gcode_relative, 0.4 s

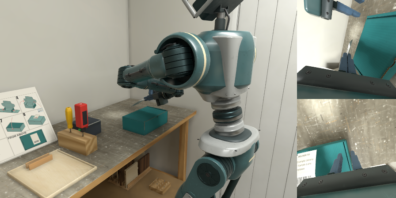R 547 -196 154, 10 2 -99, 14 -99 -1, 26. L 470 -66 177, 92 14 -37, -36 -5 -93, 0. Base. Camera -367 804 507, 66 -70 -27, -73 -69 0

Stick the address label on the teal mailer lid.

T2 G91 G1 X-12.7 Y-32.9 Z-14.2 A-0.3 B-0.4 C-0.2 S0.0
